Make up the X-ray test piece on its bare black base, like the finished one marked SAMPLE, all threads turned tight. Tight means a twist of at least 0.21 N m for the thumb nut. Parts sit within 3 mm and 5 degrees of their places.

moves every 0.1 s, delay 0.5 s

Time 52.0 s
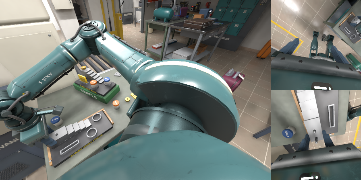C544 R417605289499600500563500423043e467526341 L417547220500600500542500591110e410505146 E435543

R502483505500504500500
R504468513500511500504
R511465529500526500500
R517473544500539500500e537484522
R519483552500545500500e542489524
R520491553499546500500e542497522
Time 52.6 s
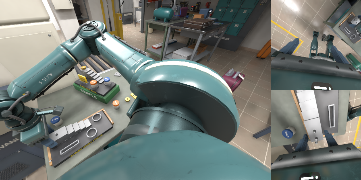C544 R418605289499600500563500422056e467526341 L417547220500600500542500591110e410505146 E435543

R520496553499547500500e541501519
R520496554500547500500
R520495553500547500500
R520495553500547499500
R520496553500547499500
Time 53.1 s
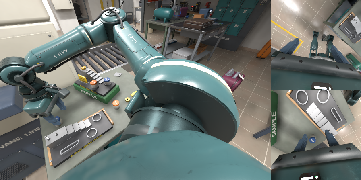C544 R424591309499600500509500400060e482519350 L417547220500600500542500591110e410505146 E435543

R520495553501546500500
R520495553501546500500e529504504
R520495553500546500500e525503502
R520495553500547500500
R520495553500547500500
